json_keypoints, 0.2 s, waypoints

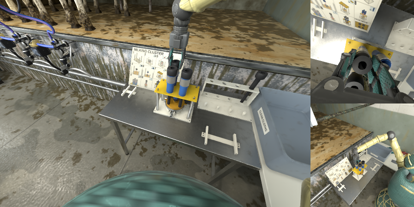R 735 -44 320, 0 0 -100, -26 -97 0, 43. Camera 132 8 623, 70 7 -71, 10 -100 0
{"arm": {"points": [735.2, -44.1, 440.4, 743.5, -13.7, 320.4, 726.9, -74.7, 320.4]}}

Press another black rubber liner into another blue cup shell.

{"arm": {"points": [733.2, -44.8, 426.4, 739.0, -22.7, 306.4, 727.1, -67.1, 306.4]}}
